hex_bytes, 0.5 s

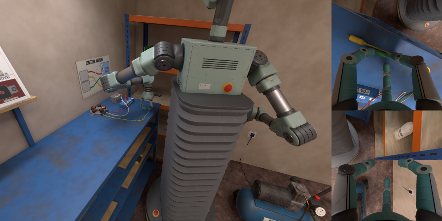R 518 590 906, -30 80 52, 68 -21 71, 59, tips 0 -38 146, 32 19 147, -32 19 147. L -92 554 1013, 1 100 2, 63 1 -77, 36, tips 0 19 146, 33 -19 146, -17 -10 147. Base. Camera 1427, 4 48 87, 100 -9 0

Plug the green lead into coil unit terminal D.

80080080080080080094880080080080080080080080080080480082A800800800BF9800800800800800800800800800800800800
